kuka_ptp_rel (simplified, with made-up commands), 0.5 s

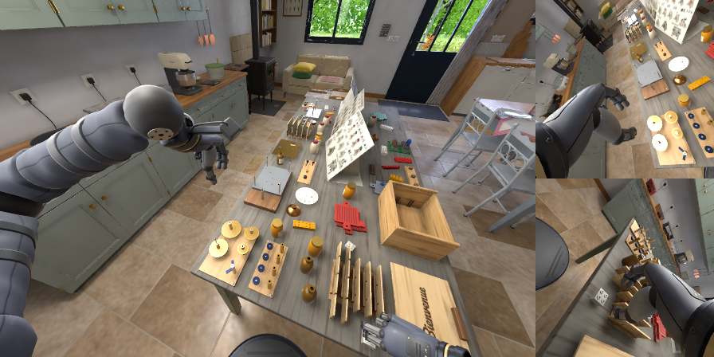R joints 71 108 -142 135 89 3 -84, 194 -296 87, 33 -4 -94, 34 94 7, 49, tips 15 16 124, 24 80 125, 6 78 125, -10 40 66, -22 39 60. L joints 85 43 -62 124 66 -98 64, 482 129 406, -1 0 -100, -99 14 1, 43, tips 15 -17 124, 23 -76 125, 7 -76 125, -10 -40 66, -22 -39 59. Torso joints 790. Base. Head 0 43. Camera 133 0 707, 73 0 -68, 0 -100 0

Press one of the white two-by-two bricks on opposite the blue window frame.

R: PTP_REL {A1 -19.23, A2 -9.08, A3 14.46, A4 0.13, A5 27.60, A6 10.98, A7 -19.55}
R: GRIP(38.3)
R: SET_thumb({thumb_x 0.0, thumb_y 4.1, thumb_z 0.2})
R: SET_index({index_x 0.0, index_y -3.7, index_z 0.1})
R: SET_middle({middle_x 0.0, middle_y -3.4, middle_z -0.1})
R: SET_little({little_x 1.0, little_y 0.0, little_z -0.5})
L: PTP_REL {A1 -3.28, A2 -5.97, A3 -4.86, A4 -2.14, A5 -7.27, A6 2.09, A7 3.04}
L: GRIP(43.4)
SET_torso({t1 1.4})
